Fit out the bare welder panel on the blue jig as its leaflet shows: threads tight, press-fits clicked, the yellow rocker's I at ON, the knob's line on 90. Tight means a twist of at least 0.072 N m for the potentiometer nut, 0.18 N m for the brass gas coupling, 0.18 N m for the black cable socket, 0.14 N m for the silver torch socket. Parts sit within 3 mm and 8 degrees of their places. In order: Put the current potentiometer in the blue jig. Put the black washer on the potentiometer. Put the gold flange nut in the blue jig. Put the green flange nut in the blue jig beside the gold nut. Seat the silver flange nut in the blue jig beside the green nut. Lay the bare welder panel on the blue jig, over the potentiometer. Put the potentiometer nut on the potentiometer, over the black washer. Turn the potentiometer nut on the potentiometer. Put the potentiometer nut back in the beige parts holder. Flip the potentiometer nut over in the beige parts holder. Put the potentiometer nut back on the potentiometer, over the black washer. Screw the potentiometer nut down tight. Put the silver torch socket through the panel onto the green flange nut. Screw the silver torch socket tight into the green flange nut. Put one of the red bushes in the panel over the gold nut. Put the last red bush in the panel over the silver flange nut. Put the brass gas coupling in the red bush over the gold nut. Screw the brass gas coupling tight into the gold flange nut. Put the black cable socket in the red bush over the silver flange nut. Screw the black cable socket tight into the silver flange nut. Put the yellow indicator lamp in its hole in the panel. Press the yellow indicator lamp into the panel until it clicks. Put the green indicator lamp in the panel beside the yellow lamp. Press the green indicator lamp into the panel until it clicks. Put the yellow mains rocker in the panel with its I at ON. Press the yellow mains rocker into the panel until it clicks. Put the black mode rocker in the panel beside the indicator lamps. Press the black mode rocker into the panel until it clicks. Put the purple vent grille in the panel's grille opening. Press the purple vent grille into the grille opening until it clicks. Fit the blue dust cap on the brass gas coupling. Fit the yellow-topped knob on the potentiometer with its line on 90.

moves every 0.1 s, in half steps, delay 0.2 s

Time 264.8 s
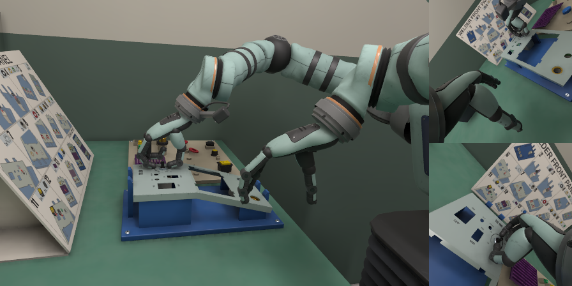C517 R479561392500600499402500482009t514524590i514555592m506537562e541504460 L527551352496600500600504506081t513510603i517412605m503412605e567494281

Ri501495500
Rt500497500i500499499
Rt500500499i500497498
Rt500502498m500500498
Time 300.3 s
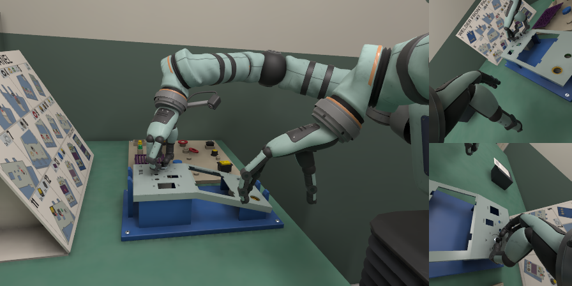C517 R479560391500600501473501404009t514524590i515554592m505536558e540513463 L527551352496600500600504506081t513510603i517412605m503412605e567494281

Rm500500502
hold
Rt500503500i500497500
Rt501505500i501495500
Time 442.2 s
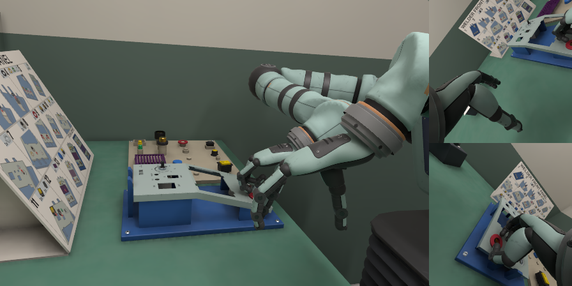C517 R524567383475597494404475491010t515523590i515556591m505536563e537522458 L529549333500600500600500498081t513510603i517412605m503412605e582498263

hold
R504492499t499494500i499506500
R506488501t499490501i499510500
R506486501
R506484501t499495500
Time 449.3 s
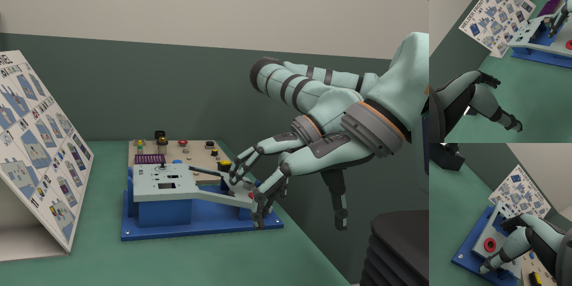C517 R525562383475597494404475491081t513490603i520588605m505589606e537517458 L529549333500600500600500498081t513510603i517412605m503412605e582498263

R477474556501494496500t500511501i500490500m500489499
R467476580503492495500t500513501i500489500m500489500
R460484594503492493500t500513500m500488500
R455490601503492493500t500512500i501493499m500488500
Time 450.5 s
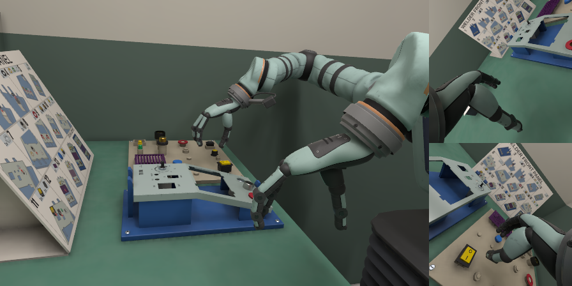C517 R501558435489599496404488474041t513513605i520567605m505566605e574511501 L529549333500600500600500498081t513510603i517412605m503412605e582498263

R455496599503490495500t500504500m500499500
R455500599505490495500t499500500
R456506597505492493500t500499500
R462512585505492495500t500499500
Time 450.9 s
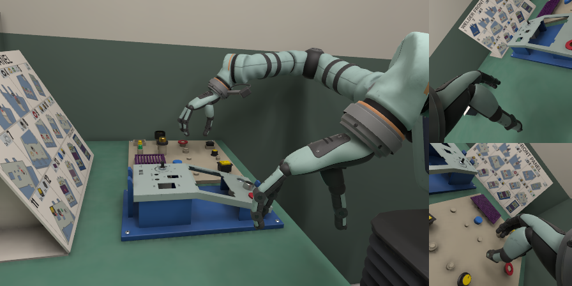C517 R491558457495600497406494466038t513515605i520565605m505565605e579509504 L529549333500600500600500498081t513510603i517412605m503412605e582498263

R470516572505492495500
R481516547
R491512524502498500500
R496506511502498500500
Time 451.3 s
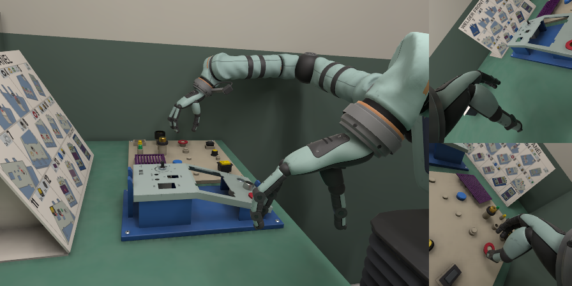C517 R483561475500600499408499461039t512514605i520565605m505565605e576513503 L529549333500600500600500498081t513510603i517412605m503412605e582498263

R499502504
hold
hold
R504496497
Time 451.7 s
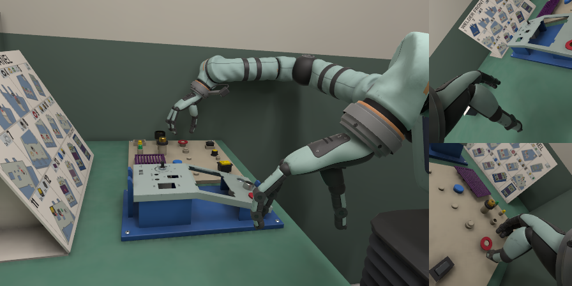C517 R482563478500600499409500459039t512514605i520565605m505565605e575514502 L529549333500600500600500498081t513510603i517412605m503412605e582498263

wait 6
R502496498
hold
hold
R505508493
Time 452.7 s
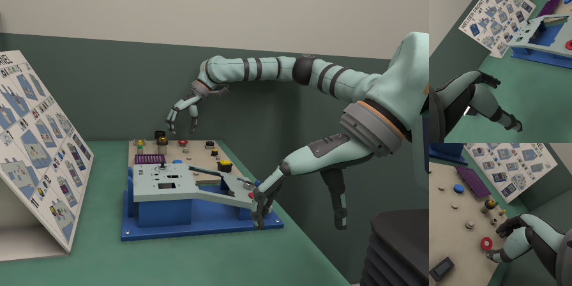C517 R482564477500600500409500460039t512514605i520565605m505565605e575514502 L529549333500600500600500498081t513510603i517412605m503412605e582498263

R504522489
R502524491
R503520495
R504514497
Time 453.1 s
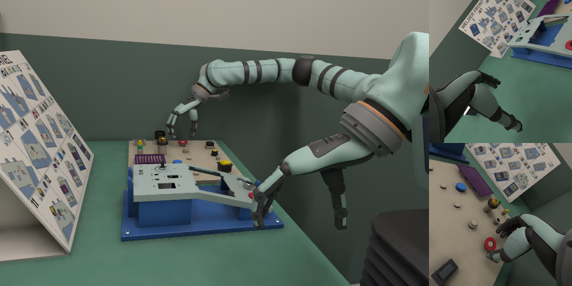C517 R482567476500600500409500460039t512514605i520565605m505565605e574515502 L529549333500600500600500498081t513510603i517412605m503412605e582498263

R502508500
R502502500
hold
hold
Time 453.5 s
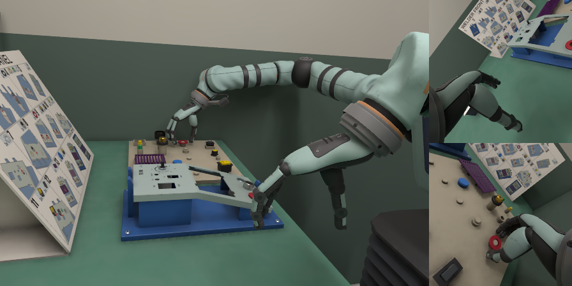C517 R482571476500600500409500460039t512514605i520565605m505565605e574516502 L529549333500600500600500498081t513510603i517412605m503412605e582498263

Rt500503500i500497500m500497500
Rt500508500i500491500m500492500
Rt500512500i500488500m500488500
Rt500504500i500496500m500496500
Rt501505499i500498499m500498499
Rt501509497i499497498m500498498
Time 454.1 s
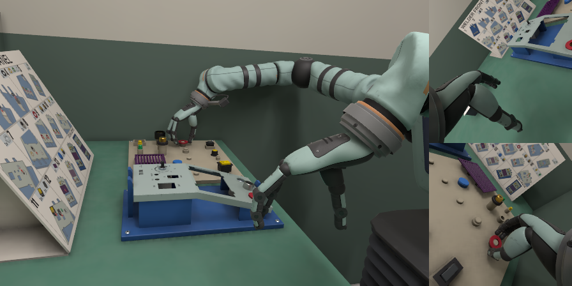C517 R482571476500600500409500460026t512520605i520558606m505558605e574517502 L529549333500600500600500498081t513510603i517412605m503412605e582498263

Rt501511497m500496498
R502490498t501509498i499496499
R502484498t501510498i500494499m500496499
R504480497
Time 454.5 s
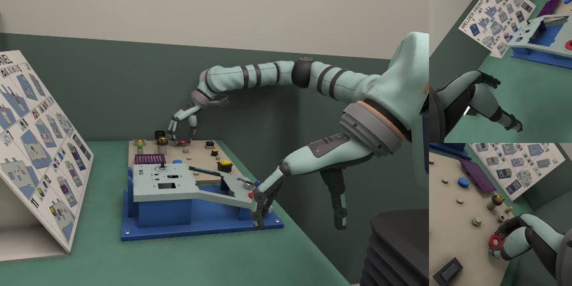C517 R482571476500600500409500460023t513522604i520558605m505557605e574517502 L529549333500600500600500498081t513510603i517412605m503412605e582498263

R507478493
R521480461501498504500
R539482429500494508500
R551484412498494511500
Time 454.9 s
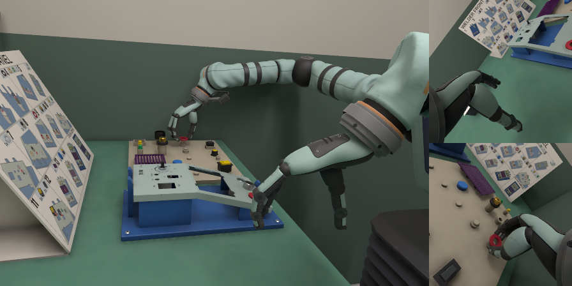C517 R482568476500600500409500460022t513522604i521557605m505557605e574515502 L529549333500600500600500498081t513510603i517412605m503412605e582498263

R554484405498494509500
R553484401498492509500
R553486401498492509500e497492496
R554488403498494509500
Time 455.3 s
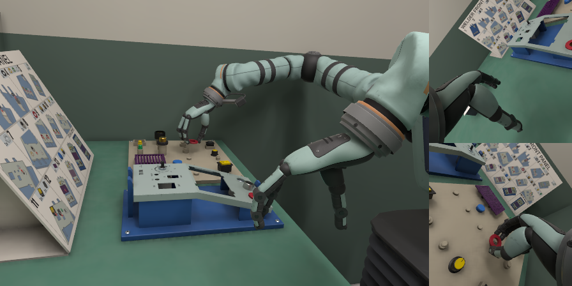C517 R492565458493600499410494456022t513522604i521557605m505557605e579511504 L529549333500600500600500498081t513510603i517412605m503412605e582498263

R554486403498494509500
R553486401498492509500
R554488403496492509500
R554490403496492509500
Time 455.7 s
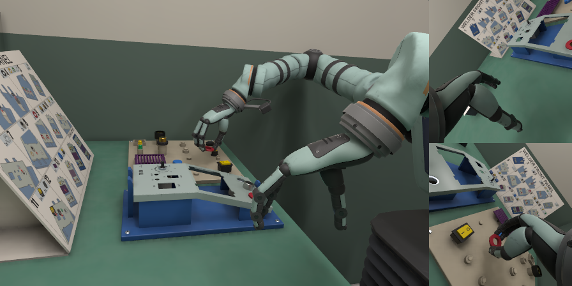C517 R503562436486599498413487452022t513522604i521557605m505557605e578510503 L529549333500600500600500498081t513510603i517412605m503412605e582498263

R552492404498492509500
R548498413498494509500
R541502428497496507500e446524464
R530502449499496504500
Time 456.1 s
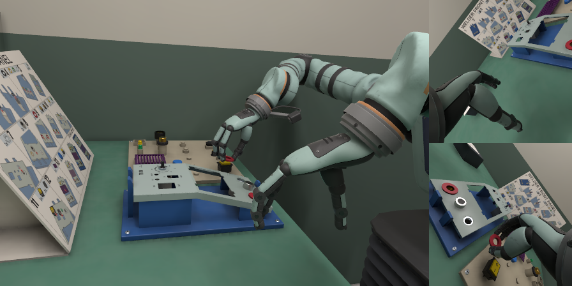C517 R514561415479598495418480447022t513522604i521557605m505557605e569515499 L529549333500600500600500498081t513510603i517412605m503412605e582498263

R520502467499496504500
R511502483
R507500493
R504498497
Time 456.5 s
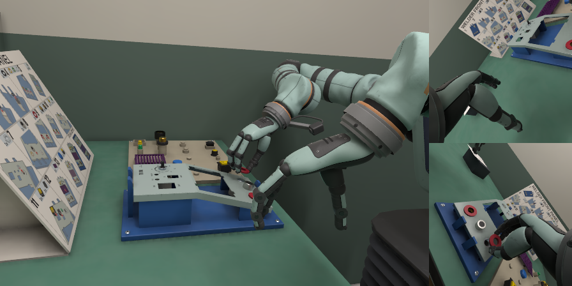C517 R520562403475597494420476445022t513522604i521557605m505557605e560519493 L529549333500600500600500498081t513510603i517412605m503412605e582498263

hold
hold
hold
hold
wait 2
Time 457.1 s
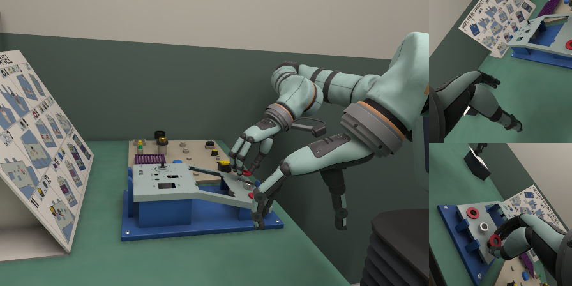C517 R521562402475597493420475445022t513522604i521557605m505557605e559520492 L529549333500600500600500498081t513510603i517412605m503412605e582498263

hold
hold
R502498502
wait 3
R500502500502500500500
R498508500
R498510500
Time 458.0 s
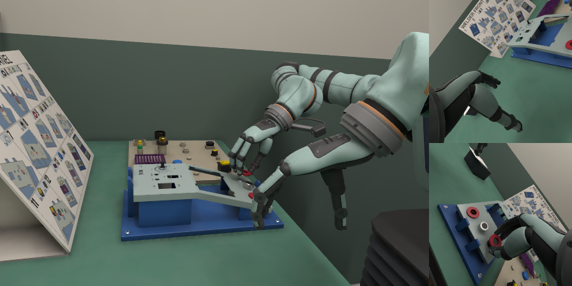C517 R521562402475597493420475445022t513522604i521557605m505557605e559520492 L529549333500600500600500498081t513510603i517412605m503412605e582498263

R498508500500502500500
R500504500
R502502500
hold
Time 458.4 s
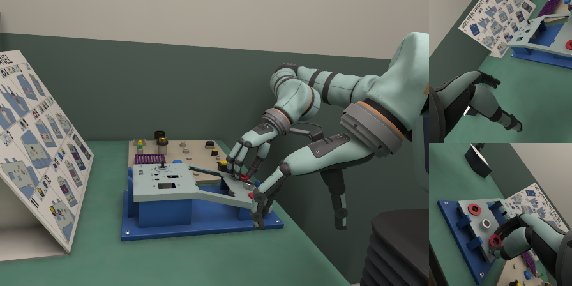C517 R520565402475597494420476445022t513522604i521557605m505557605e559521492 L529549333500600500600500498081t513510603i517412605m503412605e582498263

hold
Rt501505499i499497499m500498499
Rt501500500i500499500m500499500
Rt500499500i500501500m500501500
Rt500498500i500502500m500502500
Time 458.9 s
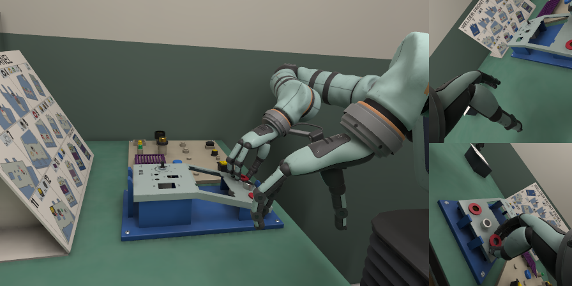C517 R520565402475597494420476445023t512522604i520557605m505557605e559522492 L529549333500600500600500498081t513510603i517412605m503412605e582498263

Rt500498500i500503500m500503500
Rt500497500i500503500m500503500
Rt500494500i500506500m500504500
Rt500493500i500506500
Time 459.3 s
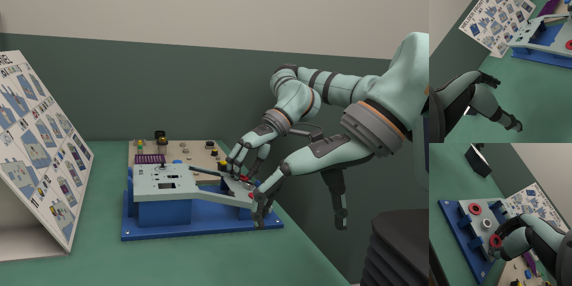C517 R520565402475597494420476445026t513520604i521559605m505559605e559522492 L529549333500600500600500498081t513510603i517412605m503412605e582498263

Rt500494500i499506500m500503500
Rt500495500
R502494500t500500501
R504488499t500502500
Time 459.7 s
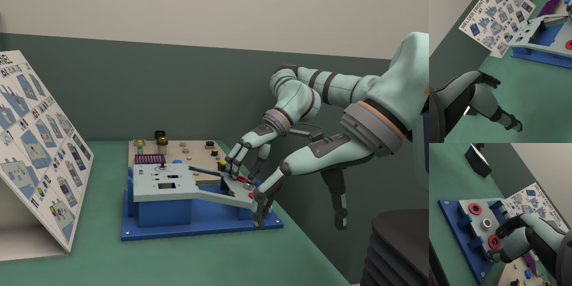C517 R520565402475597494420476445038t512514604i520565605m505563605e559522492 L529549333500600500600500498081t513510603i517412605m503412605e582498263

R504484501i500498500
R506482501
R506482501i500497500
R504486501
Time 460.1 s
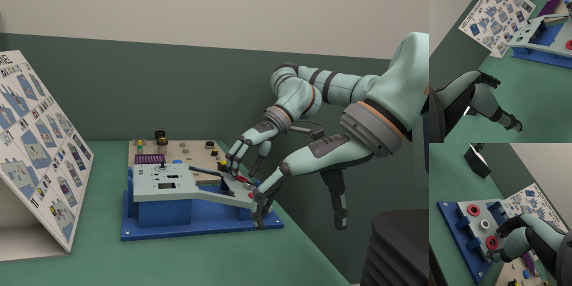C517 R520563403475597494420476445037t513515604i520566605m505564605e559521492 L529549333500600500600500498081t513510603i517412605m503412605e582498263

R504492499
hold
R502496500
hold
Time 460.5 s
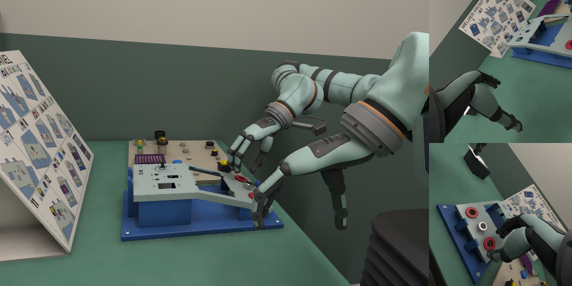C517 R521561403475597494420476445036t513515604i520564605m505564605e559519492 L529549333500600500600500498081t513510603i517412605m503412605e582498263

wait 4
R484492520502492498500t500498500i500502500m500502500
R463488540505484495500
R446486556505478493500
R436488564505474493500
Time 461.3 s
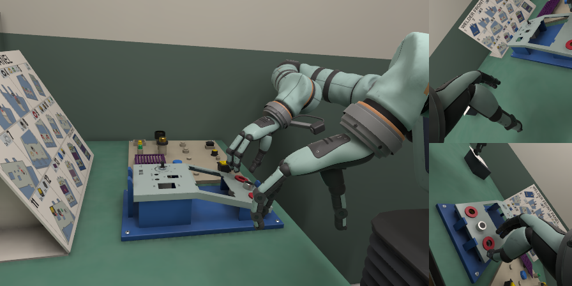C517 R519561404476597494421477443036t513515604i520564605m505564605e561518494 L529550333500600500600500498081t513510603i517412605m503412605e582498263

R430490569505474493500
R429490572505474493500
R429490572507472493500
R431492571507472493500
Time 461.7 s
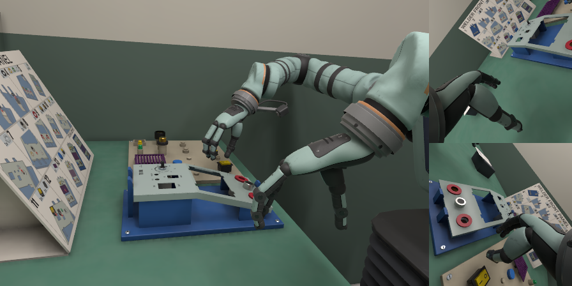C517 R506559418483598494431484429039t513514604i520565605m505565605e569514499 L529549333500600500600500498081t513510603i517412605m503412605e582498263

R432494569507472493500
R432492569507472493500
R432492569507472493500
R432494567507474493500
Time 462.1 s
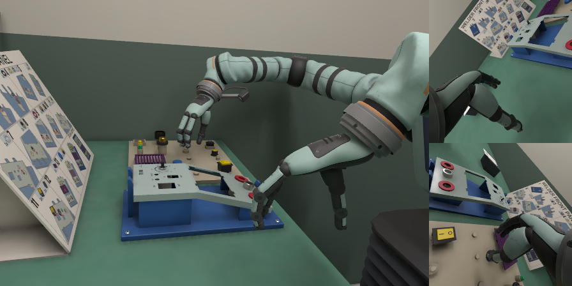C517 R490558434491599495447491416039t512514604i520565605m505565605e566516497 L529549333500600500600500498081t513510603i517412605m503412605e582498263

R440498557507478493500
R452498546507480494500
R468498533508486498500
R483498518506492499500
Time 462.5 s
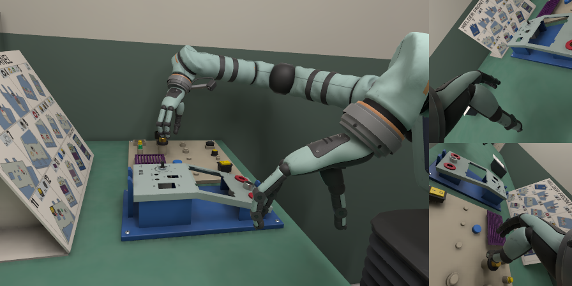C517 R475557449498600497464497407039t512513604i520565605m505566605e553521486 L529549333500600500600500498081t513510603i517412605m503412605e582498263

R494496509504496499500
R499498504
hold
hold
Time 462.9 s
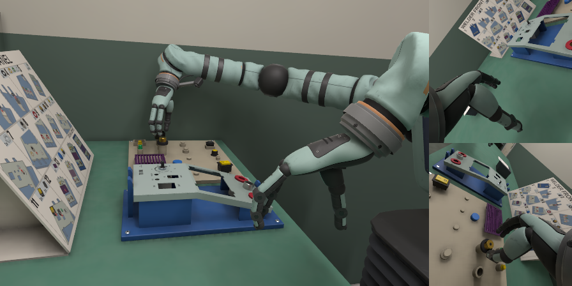C517 R470558454500600499472499404039t512513604i520565605m505566605e546522477 L529549333500600500600500498081t513510603i517412605m503412605e582498263

hold
R504496499
hold
hold
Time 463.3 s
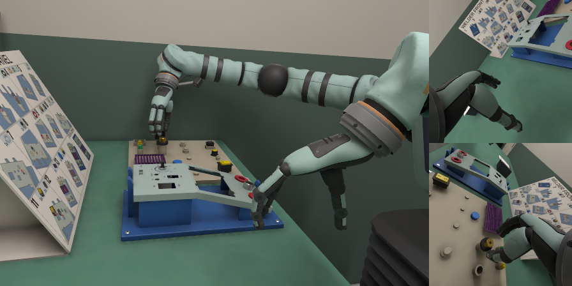C517 R469558455500600500472500404039t512513604i520565605m505566605e546522476 L529549333500600500600500498081t513510603i517412605m503412605e582498263

hold
hold
hold
R505496497
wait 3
R507510496500498500500e495520495
R509524496e498532500
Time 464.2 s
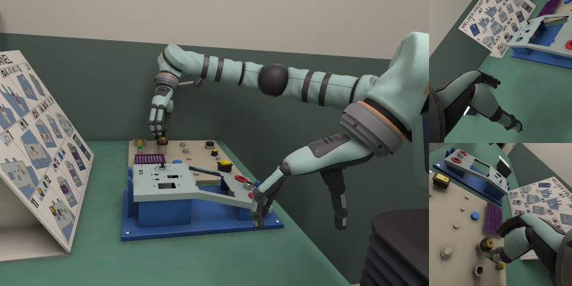C517 R469558454500600500472500404039t512513604i520565605m505566605e546522477 L529549333500600500600500498081t513510603i517412605m503412605e582498263

R508528498
R506520499
R504512499
R504508499
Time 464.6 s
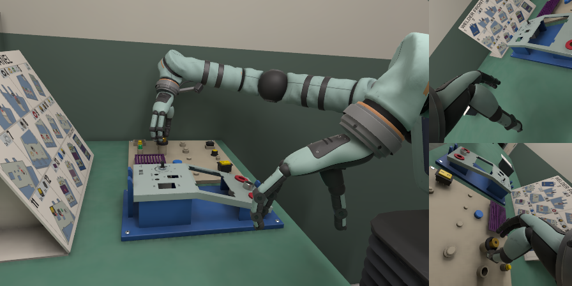C517 R470563454500600500473500404039t512513604i520565605m505566605e546526478 L529550333500600500600500498081t513510603i517412605m503412605e582498263

hold
R504498497
R504498499
hold
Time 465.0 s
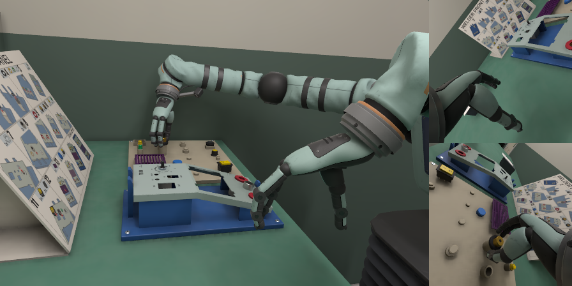C517 R470565454500600500473500404039t512513604i520565605m505566605e547527478 L529549333500600500600500498081t513510603i517412605m503412605e582498263

Rt500503500i500498500m500498500
Rt500508500i500492500m500492500
Rt500512500i500489500m500489500
Rt500511500i500489500m500489500
